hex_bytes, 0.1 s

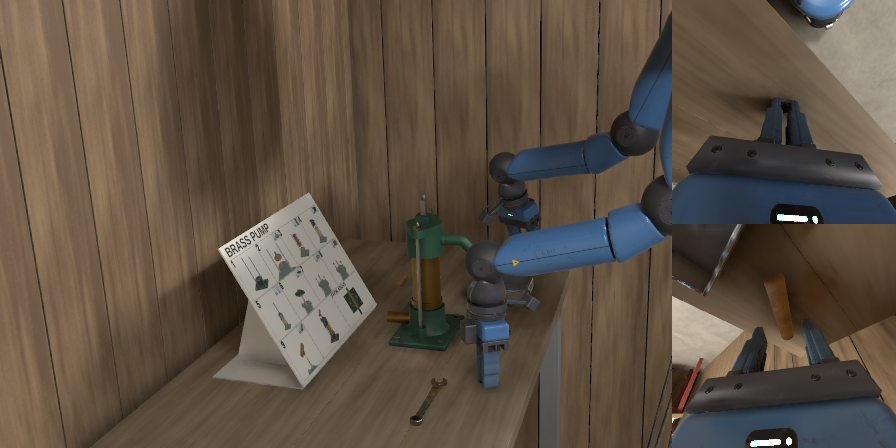R 435 649 1979, 29 94 19, -56 0 83, 52. L 233 703 1390, 0 100 0, 15 0 -99, 12. Base. Camera 1497, -2 27 96, 100 6 0

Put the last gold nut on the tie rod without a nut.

800800800800800800736800800800800800800FFF800800800
